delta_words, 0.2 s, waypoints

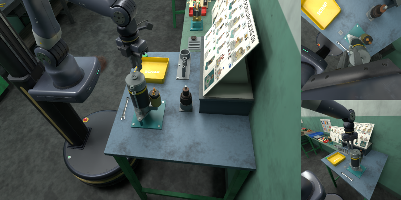R -131 536 630, -1 100 -1, 80 0 -60, 19. Base. Camera 793, -11 76 64, 99 14 0

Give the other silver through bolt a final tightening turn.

R down 3 tipaway 0 B500500500
